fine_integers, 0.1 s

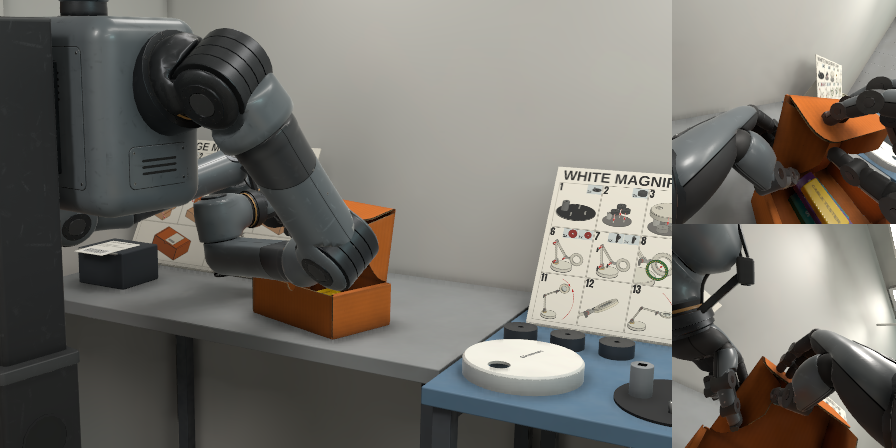R 567 40 189, 83 -15 -53, 53 -7 85, 24, tips 17 27 123, 25 67 125, 6 68 124, -13 41 60. L 610 54 116, -27 -77 -58, -94 35 -3, 29, tips 16 -20 123, 25 -66 125, 6 -66 124, -13 -41 59. Base. Camera -765 -1060 494, 77 60 -19, 62 -79 1
56652,4000,18895,17020,14580,7901,2420,1666,2652,12329,2530,6662,12471,560,6782,12447,-1333,4112,5964,60991,5359,11570,12782,-18835,7030,2939,1635,-2005,12332,2525,-6627,12515,560,-6561,12437,-1333,-4108,5950,0,0,0

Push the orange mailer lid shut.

56517,4027,18503,17494,14964,7557,5529,1666,1452,12330,2730,8762,12171,560,8682,12247,-1333,4012,6564,60940,6040,11573,12352,-19938,6785,6098,1735,-605,12332,2725,-8627,12115,560,-7961,12437,-1333,-4008,6550,8,0,-3
